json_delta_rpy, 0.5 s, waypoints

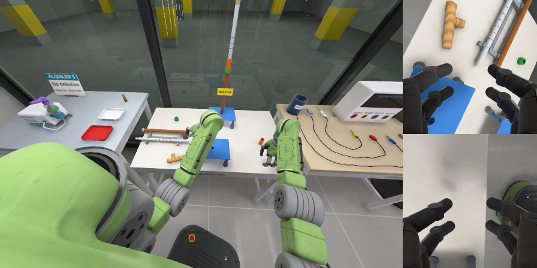R 615 -133 797, 0 0 -100, -93 -36 0, 46, tips 19 -31 147, 18 31 147, -18 31 147, -18 -31 147. L 510 277 880, 16 47 -86, 57 67 48, 48, tips 19 32 147, 18 -32 146, -18 -32 146, -18 32 146. Base. Camera 104 33 1460, 60 28 -75, 42 -91 0

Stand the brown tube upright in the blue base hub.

{"right": {"position": {"x": 0.3, "y": 0.4, "z": -0.3}, "rotation": {"roll": 0.0, "pitch": 0.1, "yaw": 0.0}, "thumb": {"thumb_x": 0.0, "thumb_y": -0.1, "thumb_z": 0.0}, "index": {"index_x": 0.0, "index_y": -0.2, "index_z": -0.5}, "middle": {"middle_x": 0.0, "middle_y": 0.1, "middle_z": -0.6}, "ring": {"ring_x": 0.0, "ring_y": 0.0, "ring_z": -0.7}}, "left": {"position": {"x": 93.6, "y": 53.7, "z": -12.4}, "rotation": {"roll": -22.7, "pitch": 11.1, "yaw": -34.5}, "index": {"index_x": 0.0, "index_y": -0.4, "index_z": -0.4}, "middle": {"middle_x": 0.0, "middle_y": -0.1, "middle_z": -0.3}, "ring": {"ring_x": 0.0, "ring_y": 0.2, "ring_z": 0.0}}, "base": {"forward": 0.0, "left": 0.1, "turn_left": 0.0}}
